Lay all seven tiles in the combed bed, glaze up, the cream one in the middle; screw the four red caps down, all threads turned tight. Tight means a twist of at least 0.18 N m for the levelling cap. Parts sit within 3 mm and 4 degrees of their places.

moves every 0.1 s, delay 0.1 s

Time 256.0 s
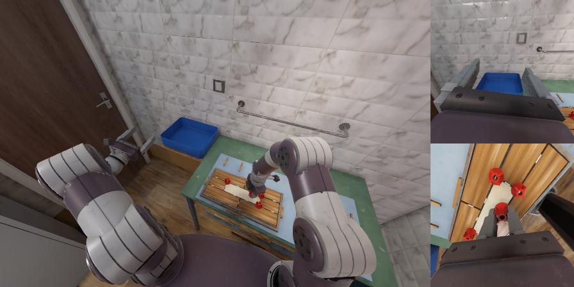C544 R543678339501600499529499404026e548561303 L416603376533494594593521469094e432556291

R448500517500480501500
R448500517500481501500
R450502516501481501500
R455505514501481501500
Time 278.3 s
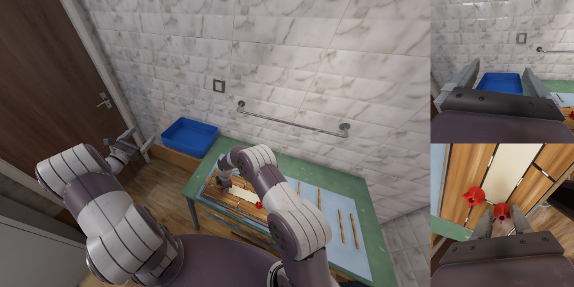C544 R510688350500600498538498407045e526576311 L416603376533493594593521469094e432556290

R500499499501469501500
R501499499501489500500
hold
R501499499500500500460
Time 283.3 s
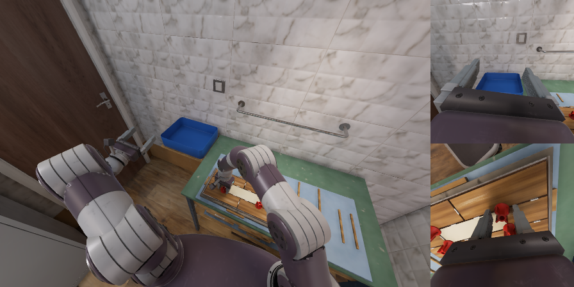C544 R509689350500600498412501547045e526577311 L416603376533493594593521469094e432557290

R501499499500447500500
R501499499500447500500
R501499499500447500500
R500499499500447500500
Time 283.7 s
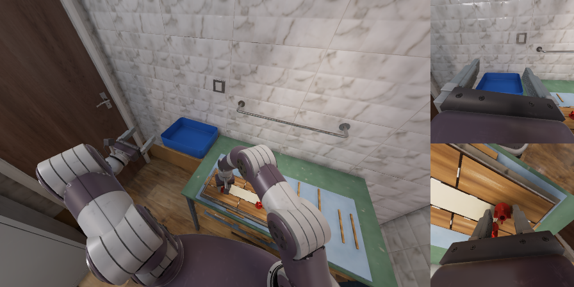C544 R510689350500600498408499460045e526577312 L416603376533493594593521469094e432557290

R500499499500446500500
R501499498500446500500
R501499498500447500500
R501499499500447500500
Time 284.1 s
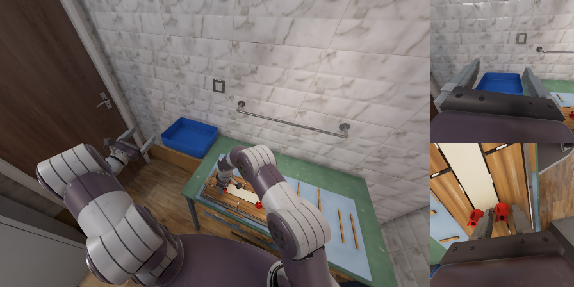C544 R510689350500600498456498410045e526577311 L416603376533493594593521469094e432557290

R501499499500447500500
R501499499500446500500
R501499499500446501500
R500499499500451501500
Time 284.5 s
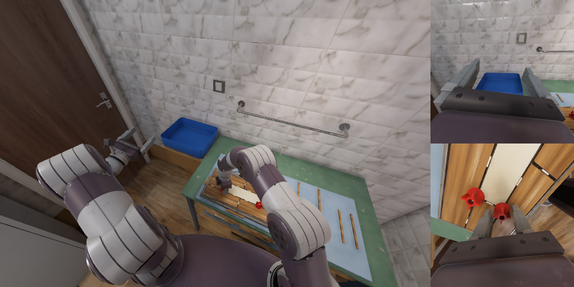C544 R510689350500600498535498406045e526577311 L416603376533493594593521469094e432557290

R501499499500470500500
R501500499501489500500
hold
R500499499500500500460
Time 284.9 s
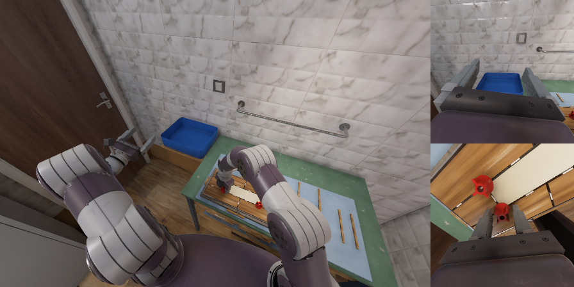C544 R510689350500600498567499426045e526577311 L416603376533493594593521469094e432557290

R500499499500500500460
R501499499500501500463
hold
R501499499500500500500
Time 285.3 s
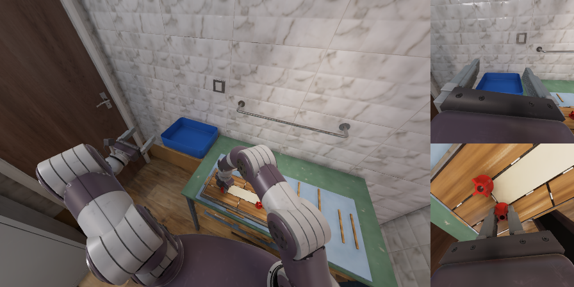C544 R510689350500600498566499425026e526577311 L416603376533493594593521469094e432557290

hold
hold
R501499499500522500500
R501499499500545500500
R501499499500553500500
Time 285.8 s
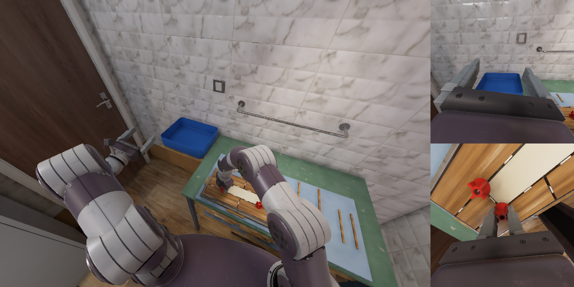C544 R510689350500600498548499412026e526577311 L416603376533493594593521469094e432557290

R501499499500553500500
R501499499500553500500
R501499499500554500500
R501499499500554500500
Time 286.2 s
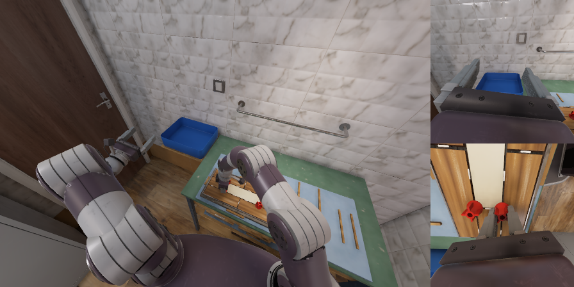C544 R510689350500600498470498405026e526577311 L416603376533493594593521469094e432557290

R501499498500553500500
R501499498500553500500
R501499498500554500500
R501499498500553500500
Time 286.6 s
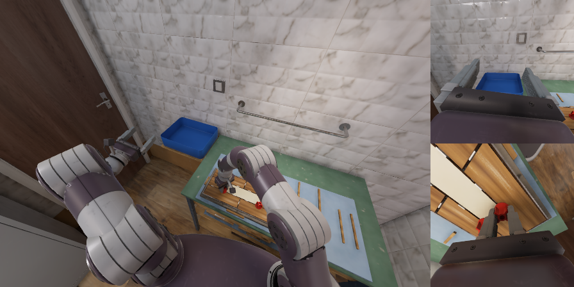C544 R510690350500600499410499456026e526577311 L416603376533494594593521469094e432557290

R501499498500553500500
R501499498500553500500
R501499498500554500500
R501499498500554500500
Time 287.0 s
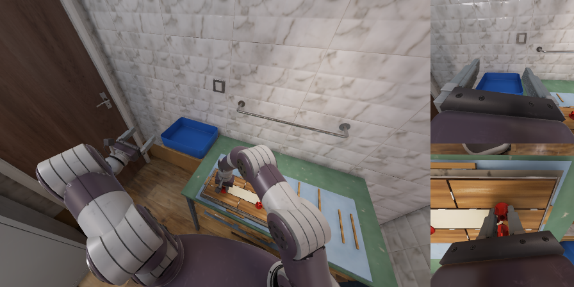C544 R510690350500600499406500534026e526577311 L416603376533493594593521469094e432557290

R500499498500554500500
R500499498500553500500
R500499498500553500500
R500499498500553500500
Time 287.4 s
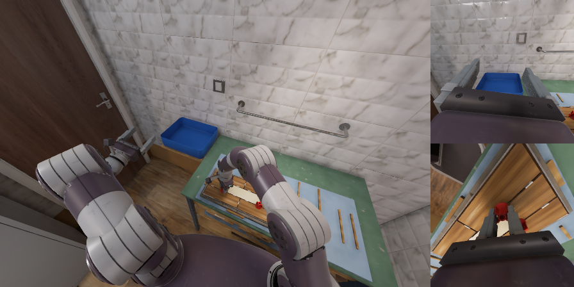C544 R510690350500600499460501592026e526577311 L416603376533494594593521469094e432557290

R500499498500553500500
R500499499500554500500
R500499499500554500500
R500499499500553500500
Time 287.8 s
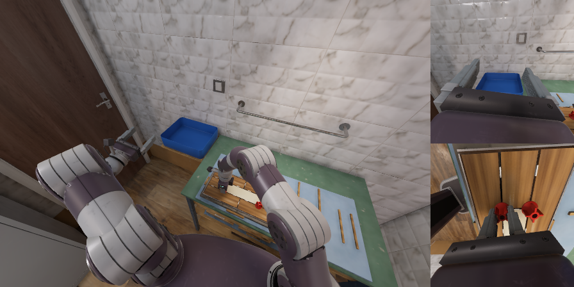C544 R510690350500600498539501592026e526577311 L416603376533493594593521469094e432557290

R500499499500549500519
R500499499500531500500
R500499499500511500500
hold
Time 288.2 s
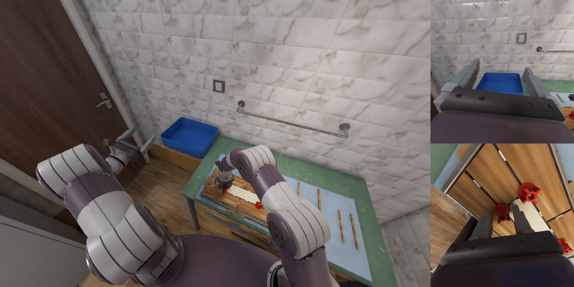C544 R509690350500600498583501556045e526577312 L416603376533493594593521469094e432557290

hold
hold
R501499499500478500500
R501499499500455500500
R501499499500447500500
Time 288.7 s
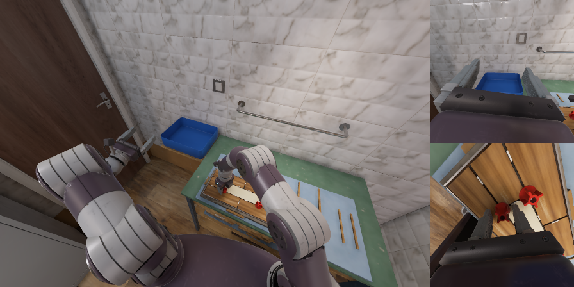C544 R510690350500600498568501573045e526578312 L416603376533493594593521469094e432557290

R501499499500446500500
R501499499500446501500
R501499499500447501500
R501500499500447500500
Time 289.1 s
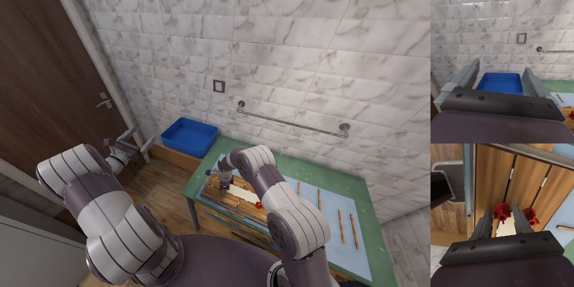C544 R510690350500600498493502600045e526577312 L416603376533493594593521469094e432557290

R500500499500446500500
R500499499500446500500
R501499499500447500500
R501499499500447500500
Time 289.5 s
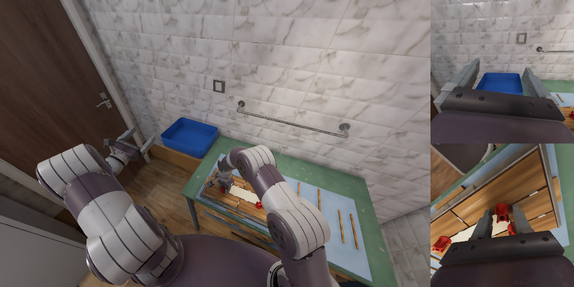C544 R510690350500600498423501564045e526578312 L416603376533493594593521469094e432557290

R501499499500446500500
R500499499500446500500
R500499499500447500500
R501499499500447500500
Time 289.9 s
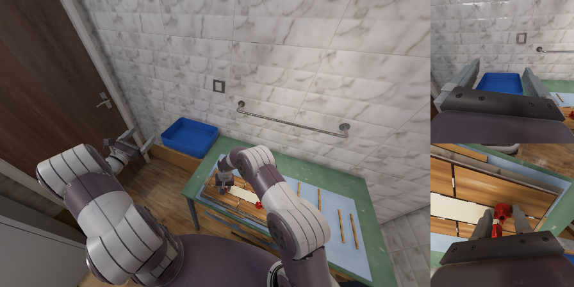C544 R509690350500600498401500488045e526578312 L416603376533493594593521469094e432557290

R501499499500451500500
R501499499500469500500
hold
hold
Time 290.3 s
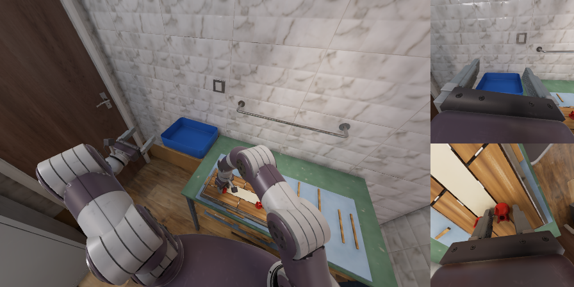C544 R510690350500600498423499436045e526578312 L416603376533493594593521469094e432557290

R501499499500500500460
R501499499500500500460
R501499499500500500466
hold
